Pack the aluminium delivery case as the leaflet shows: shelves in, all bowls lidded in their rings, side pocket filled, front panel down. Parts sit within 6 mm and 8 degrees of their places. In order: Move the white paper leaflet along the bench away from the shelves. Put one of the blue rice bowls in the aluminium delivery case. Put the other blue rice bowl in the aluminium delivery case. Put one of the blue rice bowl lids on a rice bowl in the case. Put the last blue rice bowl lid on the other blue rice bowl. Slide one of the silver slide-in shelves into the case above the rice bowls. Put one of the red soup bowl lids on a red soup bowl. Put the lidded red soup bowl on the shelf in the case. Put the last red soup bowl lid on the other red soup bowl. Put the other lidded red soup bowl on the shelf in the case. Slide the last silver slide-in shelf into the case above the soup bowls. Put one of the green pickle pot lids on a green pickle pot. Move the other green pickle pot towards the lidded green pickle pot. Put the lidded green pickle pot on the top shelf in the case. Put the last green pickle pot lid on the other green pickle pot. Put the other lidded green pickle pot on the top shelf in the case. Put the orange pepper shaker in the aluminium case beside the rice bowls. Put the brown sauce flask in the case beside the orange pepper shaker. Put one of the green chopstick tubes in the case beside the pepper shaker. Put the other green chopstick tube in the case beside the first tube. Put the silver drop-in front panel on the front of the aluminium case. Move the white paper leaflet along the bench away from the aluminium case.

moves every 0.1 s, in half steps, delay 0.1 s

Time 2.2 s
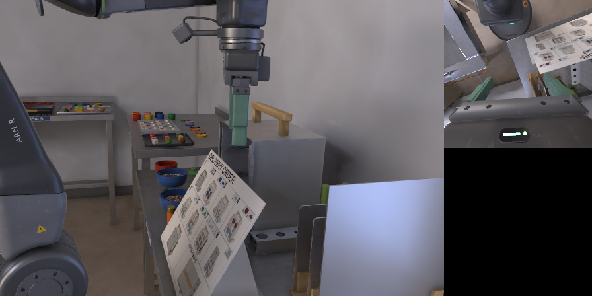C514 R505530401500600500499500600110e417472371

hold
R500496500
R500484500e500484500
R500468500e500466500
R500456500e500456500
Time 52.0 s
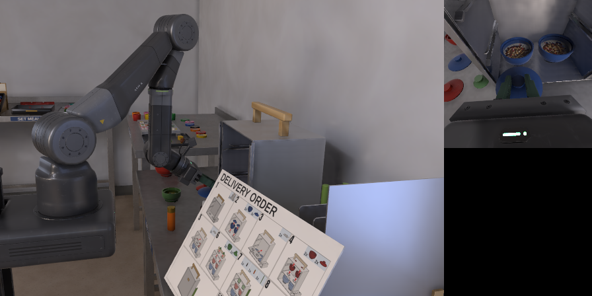C514 R498608561581554522527500404028e466486542

R555500512
R554498514
R554498514
R554498514
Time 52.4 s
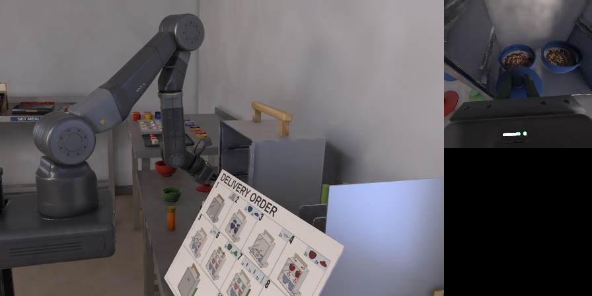C514 R511608565581555522527500404028e470486538

R554498514
R554496514
R554496514
R553496514
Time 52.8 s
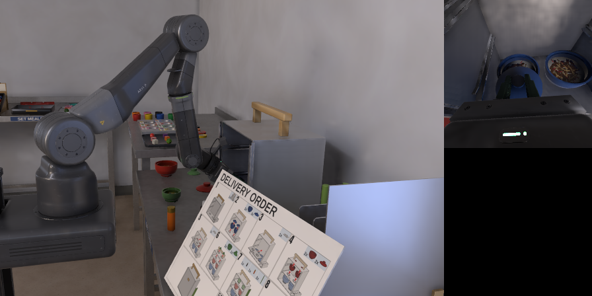C514 R523608568581555522527500404028e473486535

R548498510
R538500508
R519506505
R506510502
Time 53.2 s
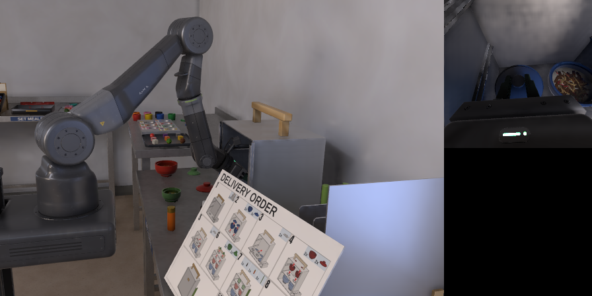C514 R534608571581555522527500404028e476488533

R499514497
R499514497
hold
R498500499
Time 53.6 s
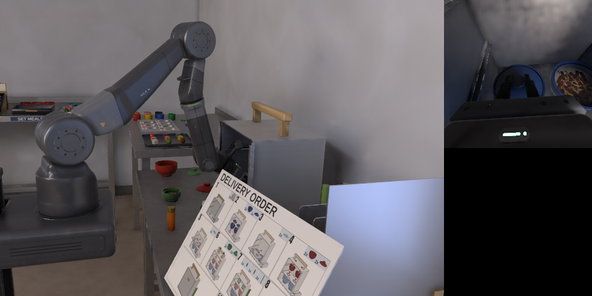C514 R535611571581554523527500404028e478491534

hold
hold
R498500499500500500512
hold
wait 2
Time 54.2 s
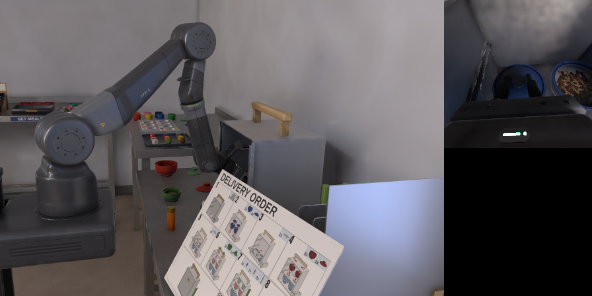C514 R535612571581554522527500404040e478491534

R499498497
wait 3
R487484495500500500510
R473470492
R454470487
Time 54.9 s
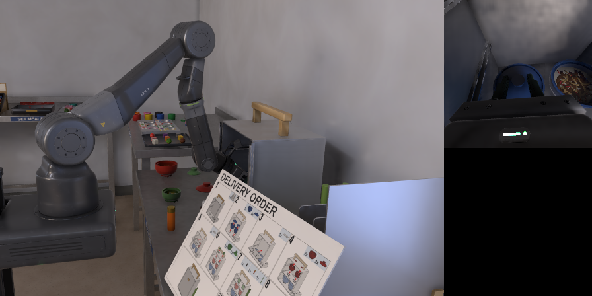C514 R533609571581554522527500404040e477490534

R436478482
R423488477
R417496475
R416500474
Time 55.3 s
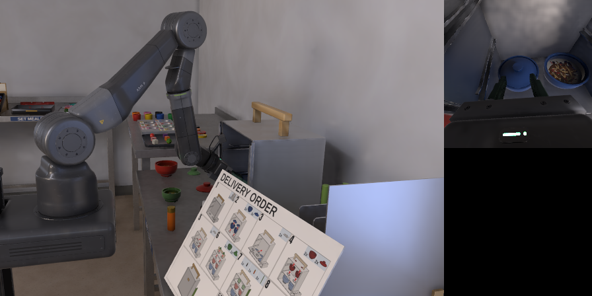C514 R519606567581554522527500404050e472484534

R416500479
R419496499
R422494524500498500500
R431490557500494500500
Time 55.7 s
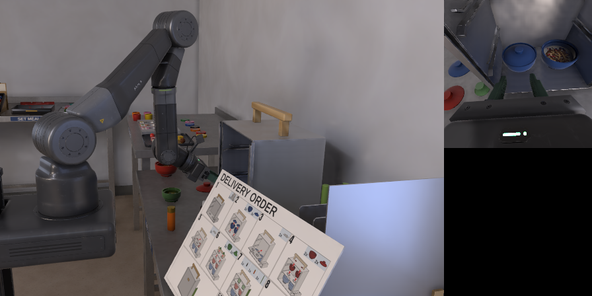C514 R501605565581554523527500404050e465483541

R443492583500490500500
R454500598500488500500
R469510604502486501500
R489518607502488501500
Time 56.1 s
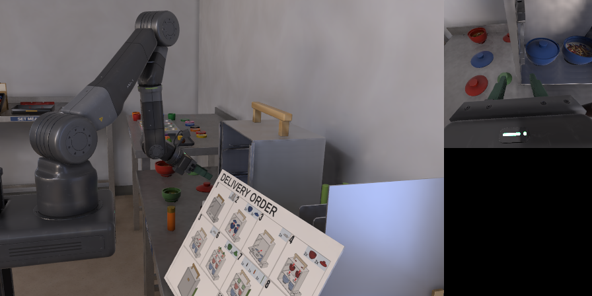C514 R489605584579554529534500406050e451483553

R510522604500488500500
R524522601500490500500
R538522598500490500500
R549518596500490500500
